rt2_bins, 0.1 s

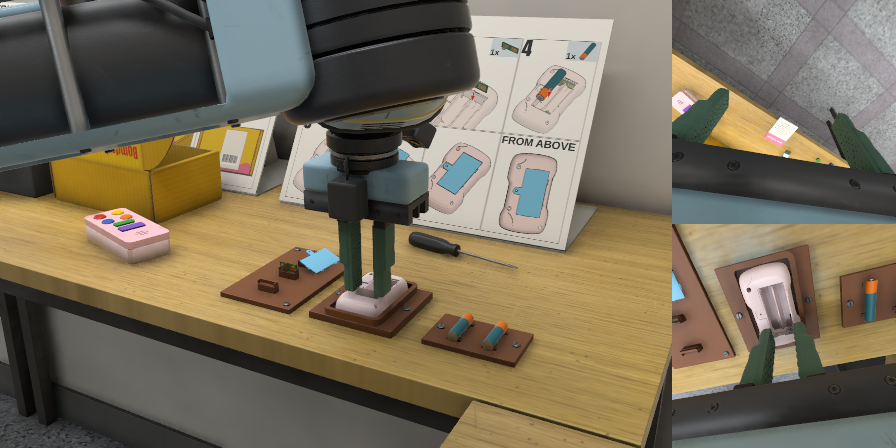R 450 -558 842, 1 -2 -100, -41 -91 2, 22. L 431 -22 1072, 0 0 -100, 0 100 0, 110. Camera -213 -596 1145, 93 10 -34, 10 -100 -1

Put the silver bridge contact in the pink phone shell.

0 128 128 127 128 128 128 254 128 128 128 128 128 128 0
